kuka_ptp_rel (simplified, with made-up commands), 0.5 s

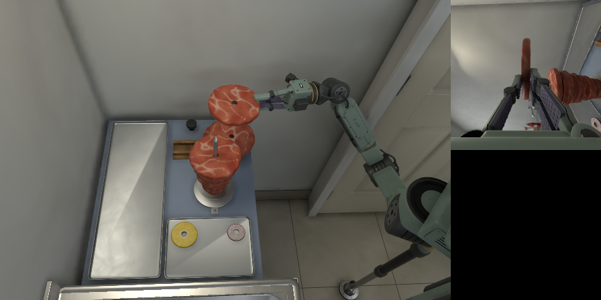R joints 70 48 -49 118 -73 56 60, 739 -6 310, 56 83 6, 2 6 -100, 15. Torso joints 607. Base. Camera 388 591 1089, 33 -43 -84, -75 -66 4

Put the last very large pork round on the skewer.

PTP_REL {A1 -8.26, A2 6.07, A3 -0.34, A4 1.14, A5 2.86, A6 -2.29, A7 3.55}
GRIP(10.6)
